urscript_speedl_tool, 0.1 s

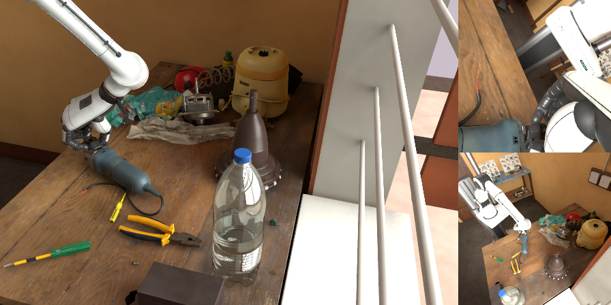R -380 688 1010, -7 96 27, -97 -1 -24, 0, tips 24 56 155, 26 77 157, 9 62 104, -14 57 93, -30 56 84. Base. Camera 1511, 2 56 83, 100 -3 0

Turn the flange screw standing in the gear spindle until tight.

speedl(in_tool([-0.005, -0.001, 0.001, 0.34, -0.02, 1.24]), a=5)
rq_move(255)
set_thumb([0.000, 0.000, 0.000])
set_index([0.000, 0.000, 0.000])
set_middle([0.000, 0.001, -0.013])
set_ring([0.000, 0.000, 0.000])
set_little([0.000, 0.000, 0.000])
set_base([0.000, 0.000, 0.00])
